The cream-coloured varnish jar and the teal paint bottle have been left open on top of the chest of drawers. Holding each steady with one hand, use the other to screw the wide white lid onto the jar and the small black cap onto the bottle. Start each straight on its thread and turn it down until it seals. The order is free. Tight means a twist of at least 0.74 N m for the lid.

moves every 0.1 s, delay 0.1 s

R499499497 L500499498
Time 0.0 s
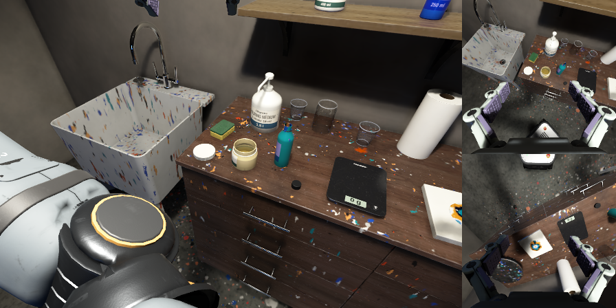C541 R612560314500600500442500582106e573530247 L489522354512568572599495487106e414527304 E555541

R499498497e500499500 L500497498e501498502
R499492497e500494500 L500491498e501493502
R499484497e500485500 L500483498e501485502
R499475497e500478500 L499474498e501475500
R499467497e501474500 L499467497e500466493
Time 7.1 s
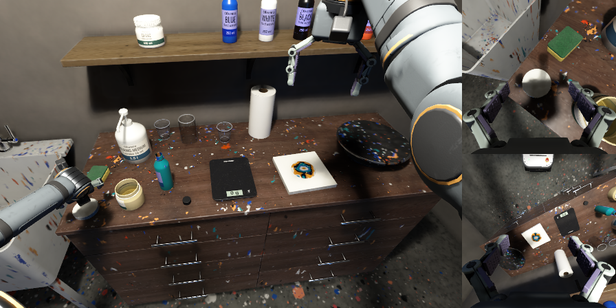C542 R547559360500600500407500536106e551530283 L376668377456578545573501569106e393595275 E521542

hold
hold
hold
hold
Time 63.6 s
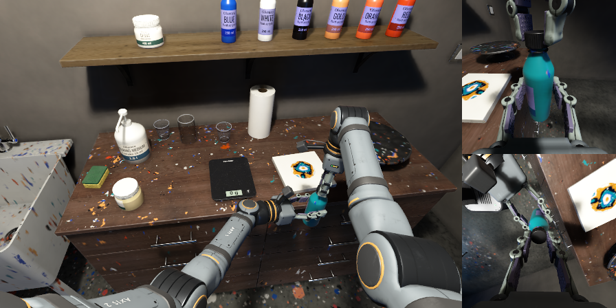C542 R570639365501600500553499585029e559586283 L569662364596517524524499403048e478621284 E521542

R499498497500539500500 L500498498
R499498497500531500500
R499498497500522500500
R499498497500516501500
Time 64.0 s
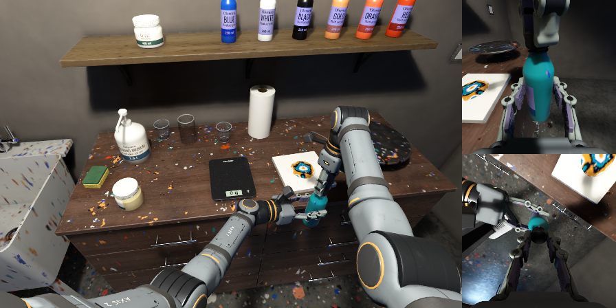C542 R570639365501600500583499555029e559586283 L569662364596517523524499403048e478621284 E521542

hold
hold
R499498498500504500500
hold
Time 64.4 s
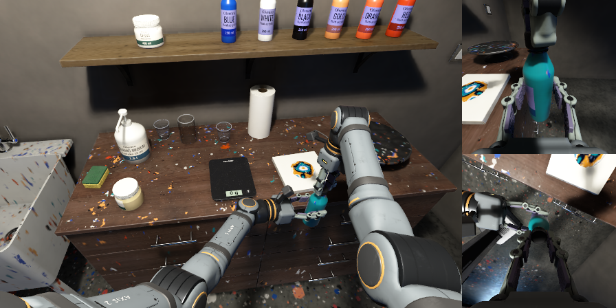C542 R570639364500600500588500548029e559585283 L569662364596517521522499402048e478621285 E521542

hold
hold
R499498497500503500522
hold
hold
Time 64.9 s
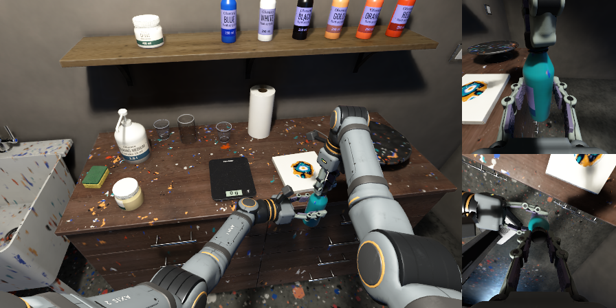C542 R569639365501600500588500548029e559585283 L569662364596517521522499402048e478621285 E521542

hold
hold
hold
R500498497
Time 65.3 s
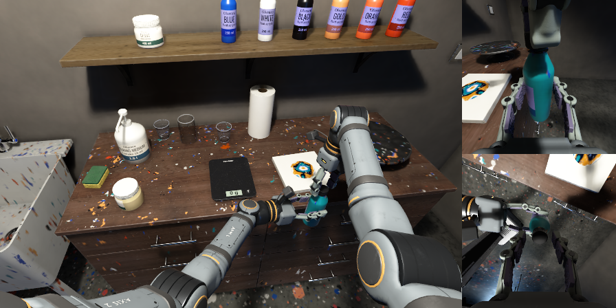C542 R569638365500600500589500546051e559585283 L569662364596517524524500403048e478621284 E521542

R500493498
R500486497
R500476497
R499470497500499500540
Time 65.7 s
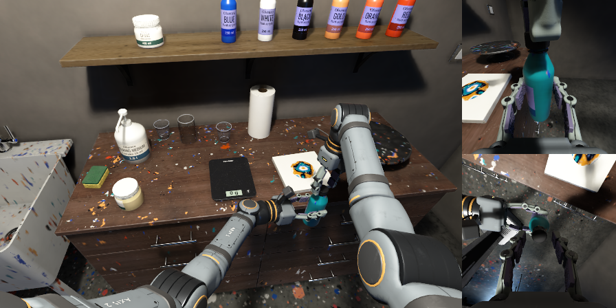C542 R569636364500600500589500545051e559585283 L569662364596517524524500403048e478621284 E521542

R499469497500499500540 L495497501500499500500
R499474497500500500540 L490496504500498500500
R499482497500500500540 L481494510500496500500
R499490497500500500540 L472491515500495500500
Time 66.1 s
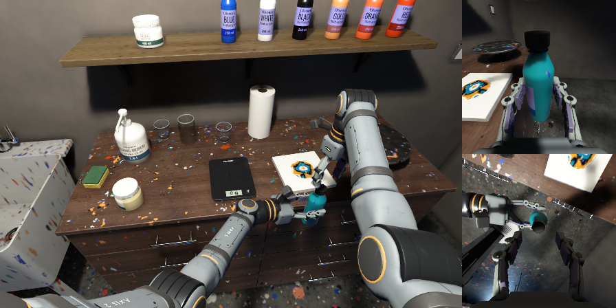C542 R569627364500600500589500546079e559583284 L567662366595518525526500403048e477622284 E521542

L461489521500493500500
L453487524500491500500
L447486525500489500500
L444485525501488499500
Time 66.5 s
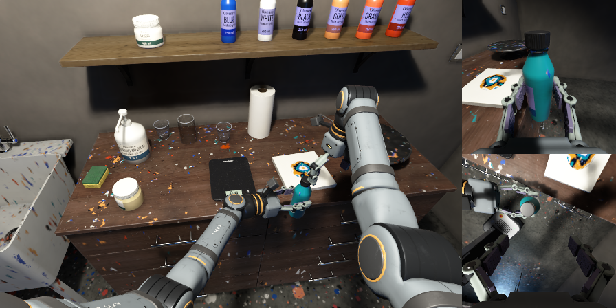C542 R569626364500600500589500546106e559582284 L554659373593518533534500406048e470625282 E521542

L442486525501488499500
L441487524501487499500
L441488523500487500500
R500499498 L441488522500486500500
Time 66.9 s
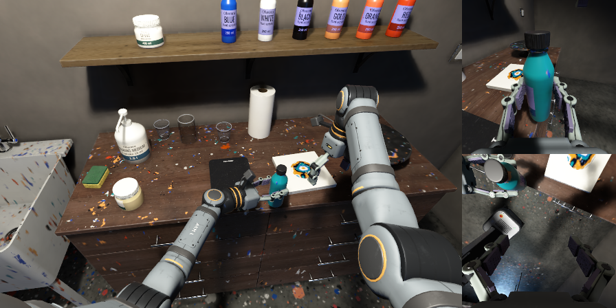C542 R569626364500600500589500546106e559582284 L536655381587518545546500411048e459627280 E521542

L440489521500486500500
L440490520501485500500
L439491520501485499500
L439493519501484499500
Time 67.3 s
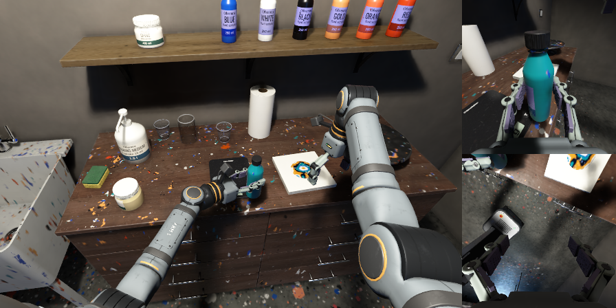C542 R569626365500600500589500546106e559582284 L517653388579518558559500419048e448628277 E521542

L439495519501483500500
L439496518500483500500
L439497518500482500500
L438497518500481500500
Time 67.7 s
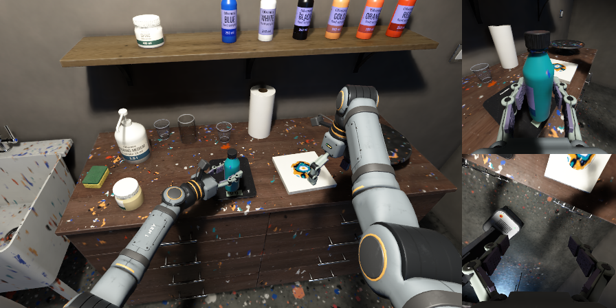C542 R569627365500600500589500546106e559582284 L498652394568518571572500431048e438627276 E521542

L438499518501480500500
L439500517501479500500
L441503516501478500500
R501499497 L443504515501478500500
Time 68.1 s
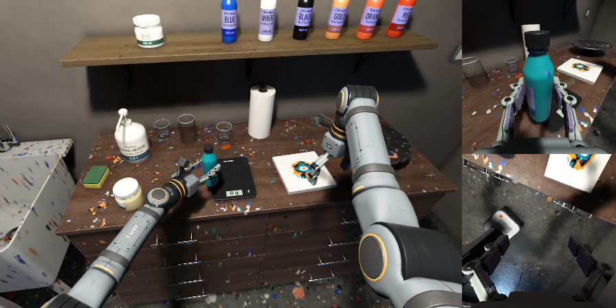C542 R570626365500600500589500546106e559582284 L479652400552517584585500447048e430625274 E521542

L446505514501477500500
L449506513501477500500
L453507511500477500500
L456507509500477500500
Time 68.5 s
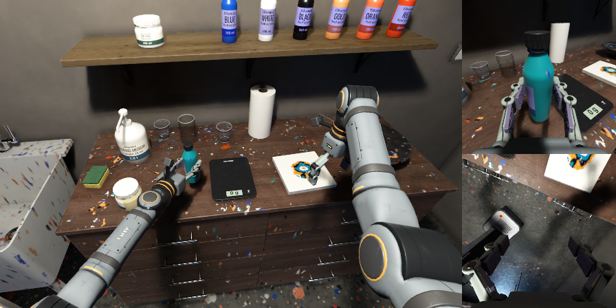C542 R570627365500600500589500546106e559582284 L463654405531516594595500469048e428625274 E521542

L460507507500477500500
L463507505500476500500
L466506503500476500500
L468506502499476500500
